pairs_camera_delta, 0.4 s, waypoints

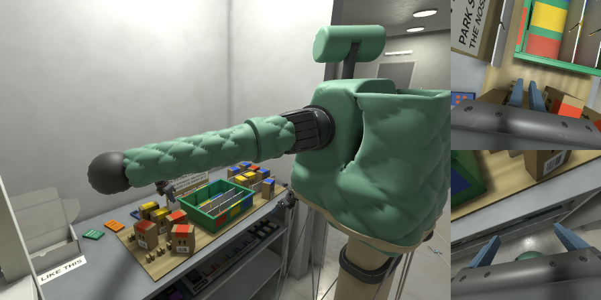R 325 351 1286, -32 64 70, 81 -19 55, 110. L -291 275 1183, 25 80 54, 74 20 -65, 13. Base. Camera 769, -1 -95 -31

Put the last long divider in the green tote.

R: position x=+0 y=+0 z=+1 rotation rx=+0.2 ry=-0.3 rz=-0.1 | L: position x=-56 y=-9 z=+65 rotation rx=+0.3 ry=+0.0 rz=+0.0 | base forward=+0 left=+0 turn_left=+0.0
